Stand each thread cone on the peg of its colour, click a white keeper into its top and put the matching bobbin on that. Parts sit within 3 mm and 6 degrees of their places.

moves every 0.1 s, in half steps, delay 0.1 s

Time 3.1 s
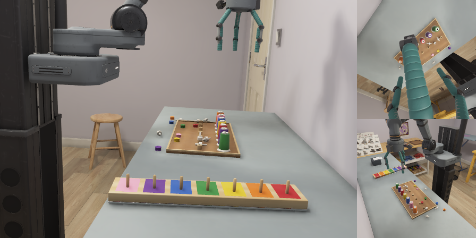C513 R553503549499600500494500400128e497422534

hold
R500504500
R500516500e500516500
R500532500e500534500
R500546500e500544500
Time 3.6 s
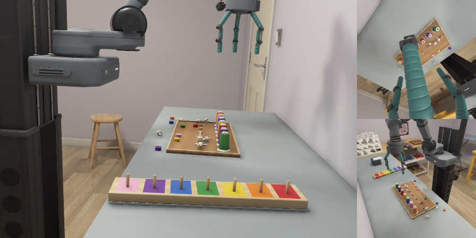C513 R553507549499600500494500400128e497425534

R500554500e500544500
R500552500e500544500
R500544500e500542500
R500538500e500540500
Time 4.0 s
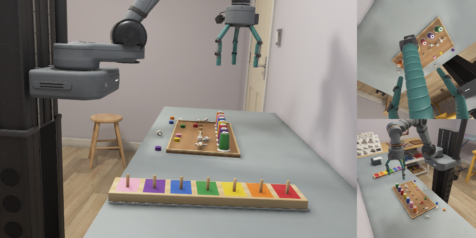C513 R553518549499600500494500400128e497435534

R500538500e500540500
R500540500e500542500
R500540500e500542500
R500532500e500540500
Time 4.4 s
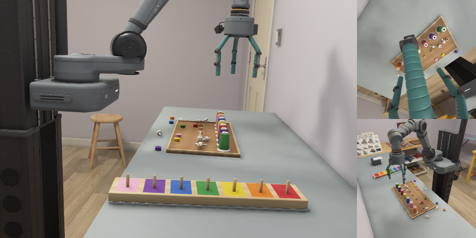C513 R553527549499600500494500400128e497444534

R500518500e499532498
R500506500e500514500
hold
hold
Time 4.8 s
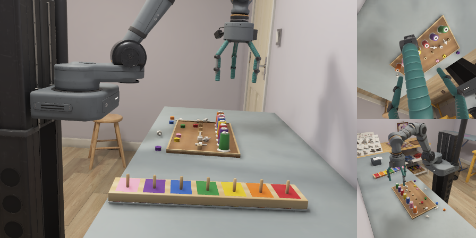C513 R553529549499600500494500400128e497448534

hold
hold
R493510479500504500500
R485520454500510500460
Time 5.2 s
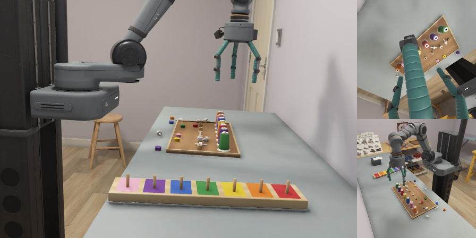C513 R553530548499600500493500400128e496447534

R479530426500520500460
R475538408500528500460
R472542401500534500460
R472544401500534500460
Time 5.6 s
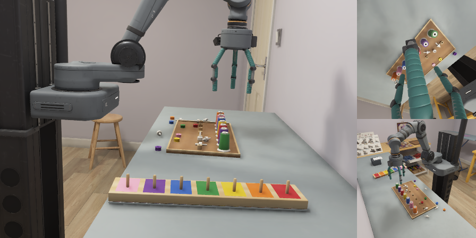C513 R547539527500600500470500405100e492444525

R473552407500534500460
R474562415500534500460
R480570432498530501460
R486572451497524499500
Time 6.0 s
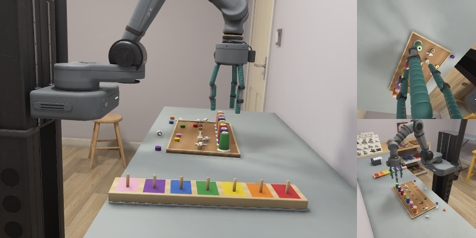C513 R542550512499600501451500413068e493444517

R493558475497516499500
R498536490
R499516498
R500506500500500500500
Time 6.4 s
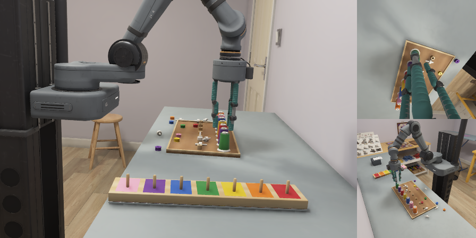C513 R541559508500600500445500417046e497447515

hold
hold
hold
R503514501
R503530503
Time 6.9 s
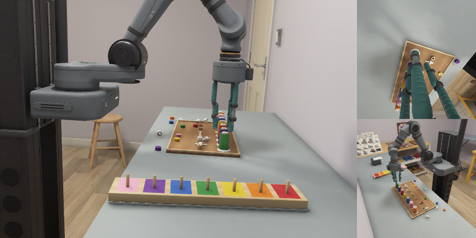C513 R541561508500600500444500417046e498447515

R503542501
R500544500
R500536500
R500522500
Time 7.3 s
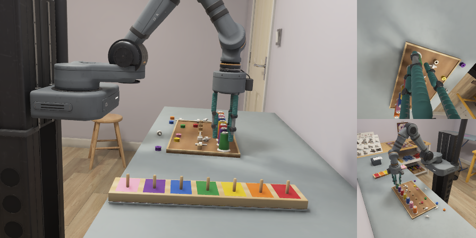C513 R542569508499600500444500417046e504451514

R500510500
hold
hold
R500500500500498500480
hold
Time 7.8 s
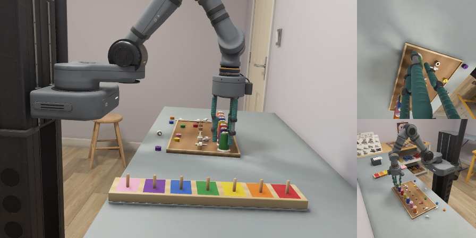C513 R542571508500600500445500417046e504451514

hold
hold
hold
hold
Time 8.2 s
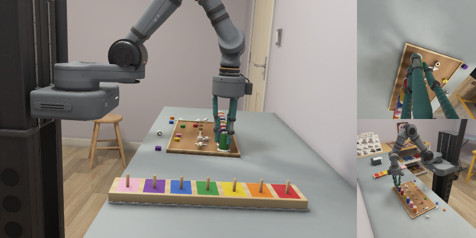C513 R542571508500600500445500416031e504451514

hold
R500500500500500500495
hold
hold
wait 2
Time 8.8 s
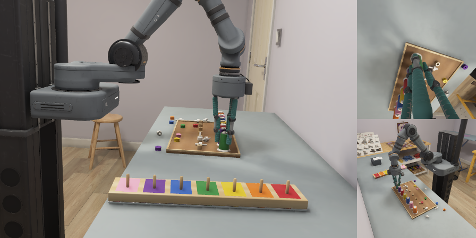C513 R542571508500600500445500416030e504451514

R500478500
R499456494500502500500
R492438468500506500500
R484434441500512500500
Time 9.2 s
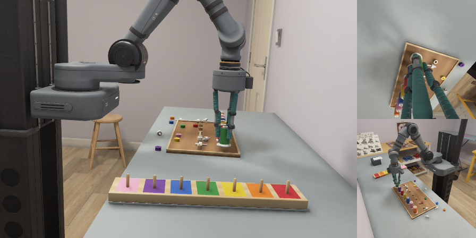C513 R541563506500600500444500417030e499448513

R479446415500516500500
R476464399501518502500
R473478393501520502500
R475484393500520500500
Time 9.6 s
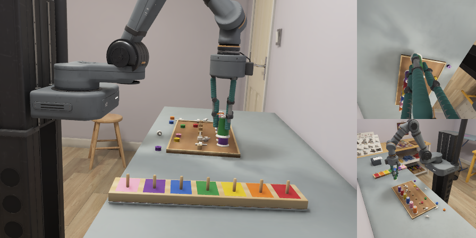C513 R536554486500600501433501425030e492444503

R472490392498520501500
R472494392498518501500
R474496391500518500500
R475496393500520500500
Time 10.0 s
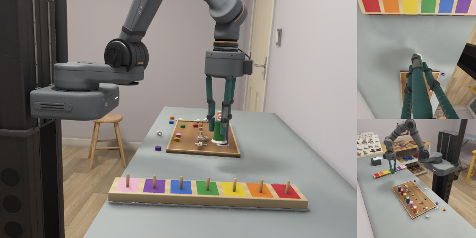C513 R530552460500600501422501437030e489445490

R473496393498520501500
R473496393498518501500
R474496391498518501500
R475500393499518498500
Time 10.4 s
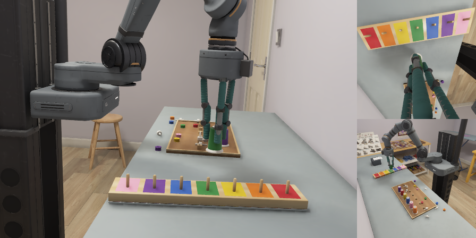C513 R525551439499600501415500447030e488448475

R477510403499516498500
R480518417497512499500
R487524449498506501500
R495524480
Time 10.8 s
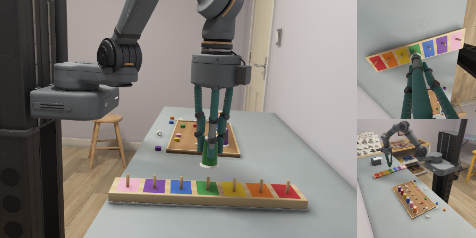C513 R521554422500600501411500455030e488453462

R501516497
hold
R500500500
hold
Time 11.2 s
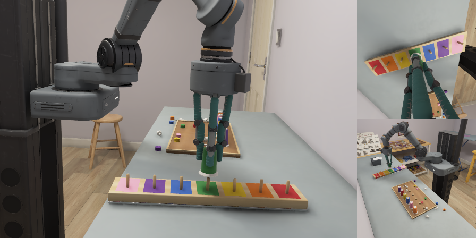C513 R521557422500600500411500455030e488454462

hold
hold
hold
R501510502
R502520504
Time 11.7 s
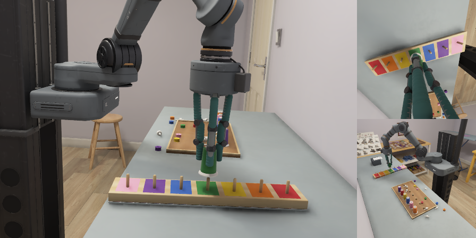C513 R521557422500600500411500455030e489454462

R502530504
R502536499
R500536500
R500528500
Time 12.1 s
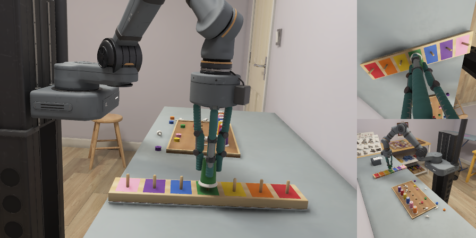C513 R521565422500600501411500455030e491457460

R500516500
hold
hold
R502502499500500500512
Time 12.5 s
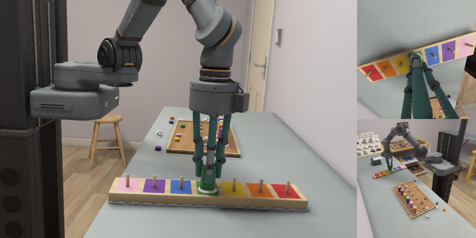C513 R521566422500600501411500455030e491457459

hold
hold
R500500500
R498494501
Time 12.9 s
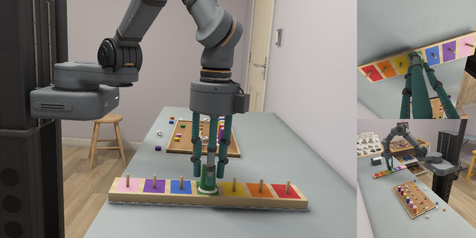C513 R521567422500600501411500455043e491457459

R500474500
R500452504500500500504
R507438530500498500500
R513436558500494500500
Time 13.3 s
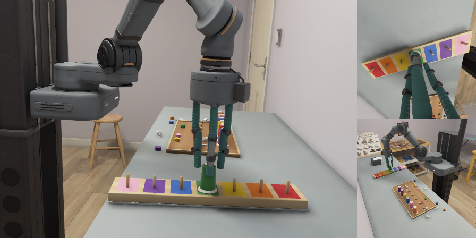C513 R521558424500600500411500455047e489453463

R519456586500488500500
R522478602500484500500
R524494610501484502500
R524500610501484502500
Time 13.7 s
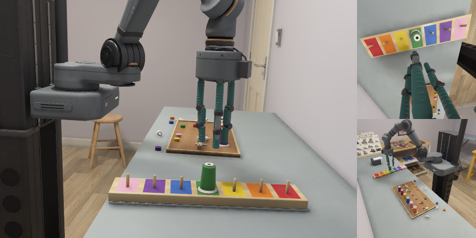C513 R526551445500600500416500446046e488447479

R524504610501482502500
R526504609500482500500
R526504609502482499500
R524504610503484501500
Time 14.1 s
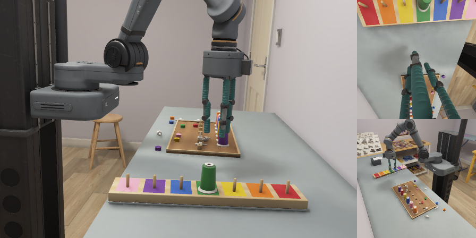C513 R532552471500600500425500434046e489444494

R524504610503484501500
R526504609500482500500
R524504610500482500500
R524504610502484499500
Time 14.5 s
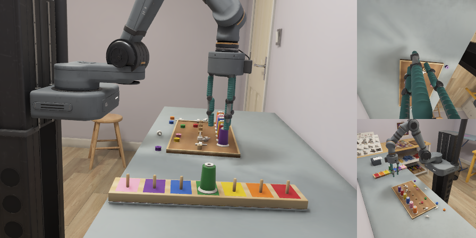C513 R537553492500600499433499426046e491444507

R525504607502484499500
R524506606502484499500
R522514600502486499500
R519522586500488500500
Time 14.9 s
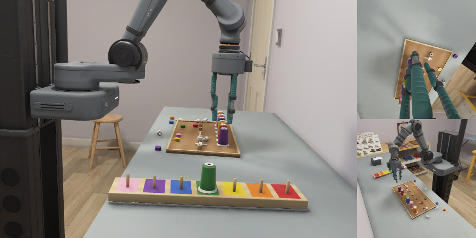C513 R542555517500600500443500418047e494445519

R514526555
R507524525502498499500
R501516506
hold
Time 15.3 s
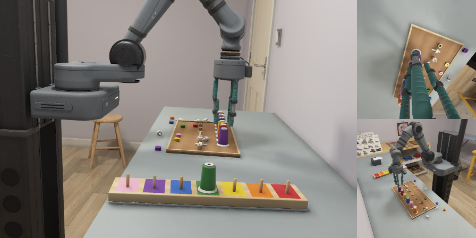C513 R543560522500600500444500417047e498447523

hold
hold
hold
R497514499
R496530500
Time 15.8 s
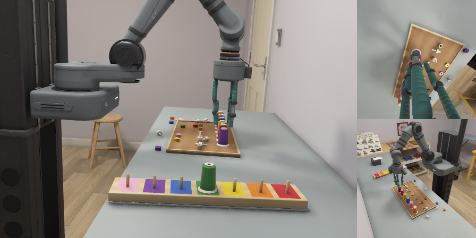C513 R543560522500600500444500417046e499448523

R497542499
R499546498500498500500
R500536500
R500522500
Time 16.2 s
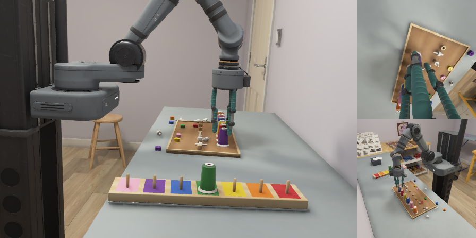C513 R543569522500600500445500417046e504451523

R500510500
hold
hold
R500500500500500500480
hold
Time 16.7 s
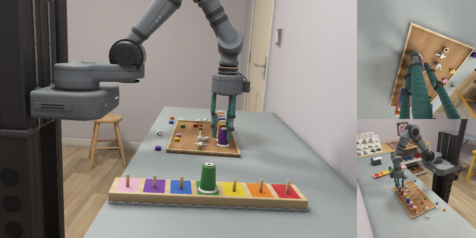C513 R543571522500600500445500417047e505451523

hold
hold
hold
hold
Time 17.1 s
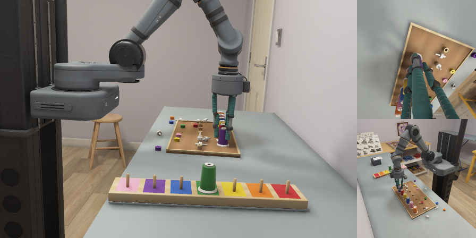C513 R543571522500600500445500417032e505452523

hold
R500498500500500500494
hold
hold
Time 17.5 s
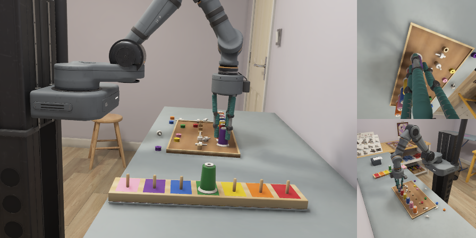C513 R543571522500600500445500417031e505451523

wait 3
R500480500
R498458495500502500500
R485438472500506500500
R471432447500512500500
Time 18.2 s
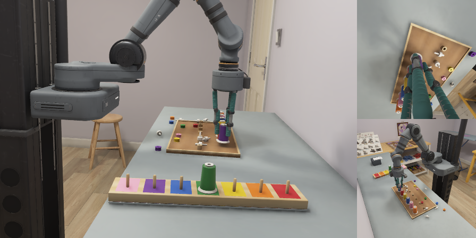C513 R542565521500600500444500417031e499448522

R461444423501518502500
R454462409501522502500
R451476403501524502500
R449486402499524503500
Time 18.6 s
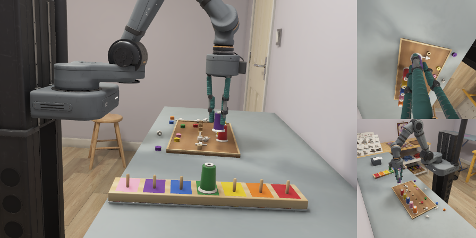C513 R534554504501600501433501426031e487442512

R448492401499522503500
R450496400498522501500
R450496400498524501500
R449498402499524503500
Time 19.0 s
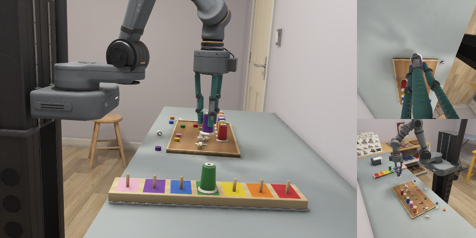C513 R522552481501600501420501440031e481441502

R451498402499522503500
R450498400498522501500
R451496402498524501500
R449496402498524501500
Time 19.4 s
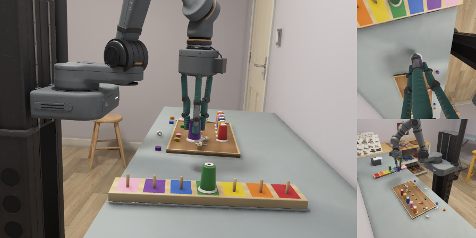C513 R512551462500600501412500453031e477441491

R449496402498522501500
R450498400498522501500
R450500400500522500500
R451502403500522500500
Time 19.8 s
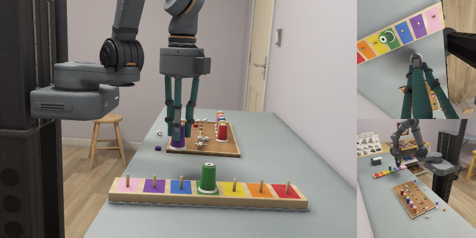C513 R501551441500600501405500469031e474442478

R456510413498518501500
R461520425498512501500
R477526454498506501500
R492526482
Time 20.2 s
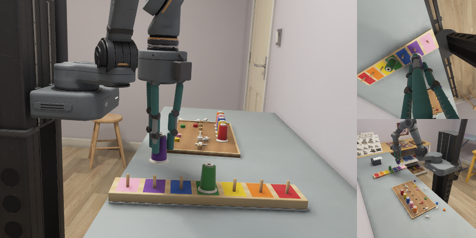C513 R492554423500600501402500480031e472445465

R499514498
R501504502
hold
hold
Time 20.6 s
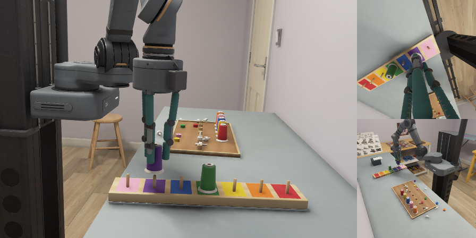C513 R492557422500600500402500480031e472446464

hold
hold
hold
R503510501
R504520500
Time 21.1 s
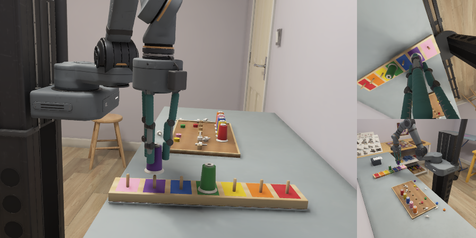C513 R492557422500600500402500480031e473446464

R503530501
R500536500
R500536500499500498500
R500528500
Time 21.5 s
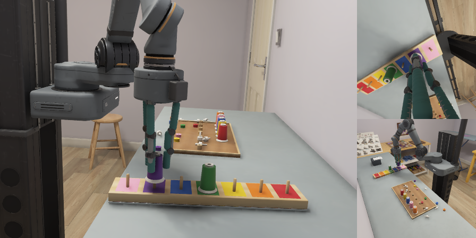C513 R492565422500600500402500480031e475449460

R501516502
hold
hold
R502502499500500500511
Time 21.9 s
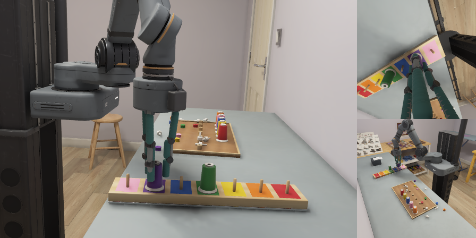C513 R492566422500600500402500480031e475449459

hold
R500500500
hold
R500496500
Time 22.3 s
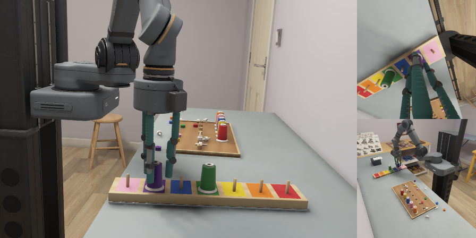C513 R492567422500600500402500480042e475449459

R500476500
R502454504500500500504
R512438525500498500500
R522434554500494500500
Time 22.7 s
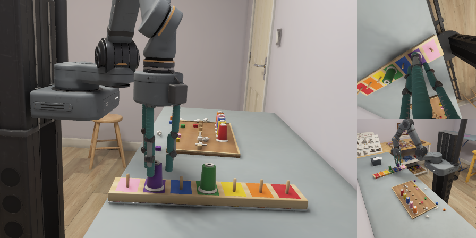C513 R493560423500600500402500480045e473446465

R536454578500486500500
R543478595501482502500
R546494600503480501500
R547498602503478501500
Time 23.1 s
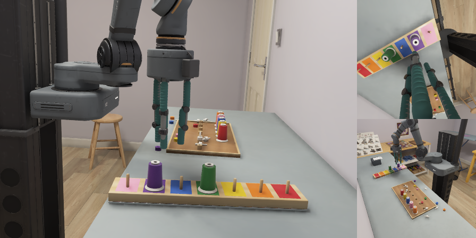C513 R500551440500600499405500470046e474441482

R547502602502478499500
R547504602500478500500
R546502600500480500500
R546502600502480499500
